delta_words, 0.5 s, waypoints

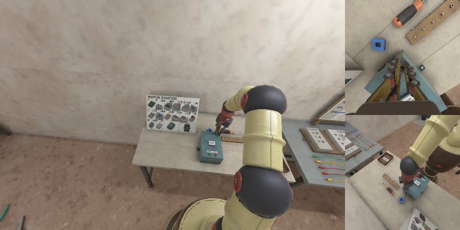R 342 849 579, 0 100 0, 72 0 -69, 8. Base. Camera 972, 0 75 66, 100 0 0

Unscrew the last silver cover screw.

R right 7 near 3 tipnear 1 ccw 68 close 8 B500500500
